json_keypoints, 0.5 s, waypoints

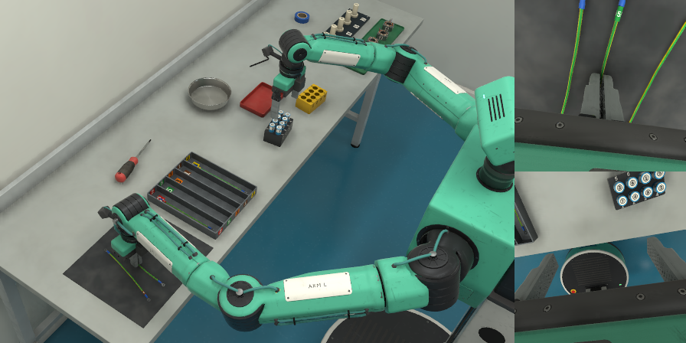R 664 -167 212, 0 0 -100, 0 -100 0, 110. L 753 418 12, 0 0 -100, -15 -99 0, 3. Camera 97 1085 1364, 31 -61 -73, -84 -53 9
{"right": {"points": [663.9, -166.8, 332.2, 663.7, -102.0, 212.0, 663.7, -232.0, 212.3]}, "left": {"points": [752.6, 418.5, 132.1, 750.8, 406.9, 12.1, 754.3, 429.4, 12.0]}}

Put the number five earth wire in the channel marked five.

{"right": {"points": [663.9, -166.7, 332.2, 663.8, -101.9, 212.1, 663.8, -231.9, 212.3]}, "left": {"points": [752.5, 416.9, 157.4, 750.7, 406.2, 37.4, 753.9, 426.4, 37.3]}}
